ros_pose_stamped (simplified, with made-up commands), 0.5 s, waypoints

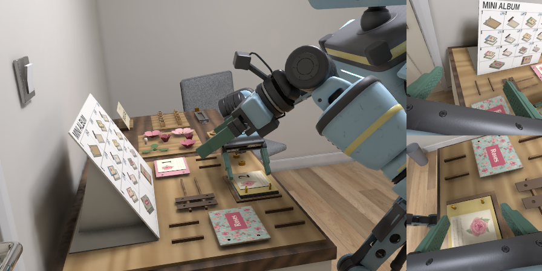R 447 9 61, -7 69 -72, 99 10 0, 92. L 556 310 257, 77 -27 -58, -34 -94 -1, 110. Base. Camera 604 1015 482, -4 -96 -29, -100 6 -7
right_pose: {position: {x: 0.4473, y: 0.0087, z: 0.0609}, orientation: {x: -0.621, y: -0.687, z: -0.253, w: 0.279}}
right_gripper: {position: 0.0920}
left_pose: {position: {x: 0.5562, y: 0.3100, z: 0.2575}, orientation: {x: 0.875, y: -0.154, z: 0.453, w: 0.076}}
left_gripper: {position: 0.1100}
base: {forward: 0.0000, left: 0.0000, turn_left: 0.000}

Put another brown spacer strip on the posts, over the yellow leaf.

right_pose: {position: {x: 0.5966, y: 0.0408, z: 0.0609}, orientation: {x: -0.623, y: -0.685, z: -0.252, w: 0.281}}
right_gripper: {position: 0.1100}
left_pose: {position: {x: 0.5564, y: 0.3100, z: 0.2573}, orientation: {x: 0.875, y: -0.154, z: 0.453, w: 0.076}}
base: {forward: -0.0001, left: -0.0001, turn_left: 0.000}
